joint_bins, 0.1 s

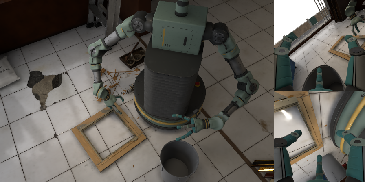R joints 10 54 -60 74 -103 55 65, 231 -344 190, -15 43 -89, -7 89 45, 106, tips 0 -61 147, 53 30 147, -53 30 147. L joints 17 45 -52 89 -35 43 135, 434 104 449, 34 -94 -7, -94 -34 -5, 142, tips 0 82 147, 71 -41 147, -71 -41 147. Torso joints 24. Camera 1131 64 1713, -57 -16 -81, -26 97 -1

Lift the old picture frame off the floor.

130 124 123 127 117 125 125 191 128 128 128 128 128 128 128 128 128 128 128 128 128 128 128 128 255 128 128 128 128 128 128 128 128 128 128
